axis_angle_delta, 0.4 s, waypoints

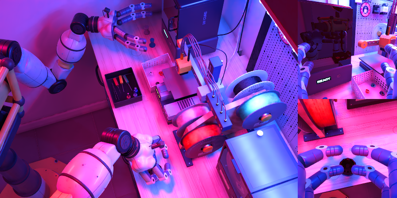R 826 39 132, 47 17 -87, 34 -94 0, 20, tips 29 -23 210, 29 22 210, -29 23 210, -29 -23 211. L 610 686 248, 99 10 3, 10 -100 0, 202, tips 29 117 235, 29 -117 235, -29 -117 235, -29 117 235. Camera 933 -525 1622, -13 50 -86, 98 22 -3

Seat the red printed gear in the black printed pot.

right position: -2.9 -0.6 5.0; rotation: 0.34 -0.94 0.00 9.1; gripper: 8.0; thumb: 0.0 -3.8 2.3; index: 0.0 3.2 2.1; middle: 0.0 3.2 2.1; ring: 0.0 -3.1 2.1
left position: 0.0 0.0 -0.1; rotation: -0.11 0.59 0.80 0.2; index: 0.0 0.0 0.0; middle: 0.0 0.0 0.0; ring: 0.0 0.0 0.0
